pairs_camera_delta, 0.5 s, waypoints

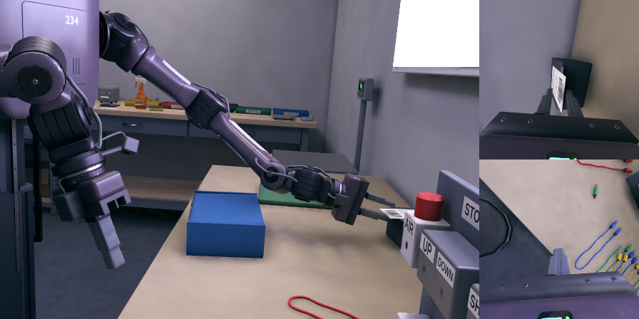R -180 142 676, 31 94 15, 75 -14 -65, 0. L 355 123 1142, 95 30 11, -32 93 17, 26. Base. Camera 408, 6 -98 -20

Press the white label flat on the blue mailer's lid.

R: position x=+0 y=+0 z=+0 | L: position x=+0 y=+0 z=+0 grip=-26 | base forward=+0 left=+0 turn_left=+0.0
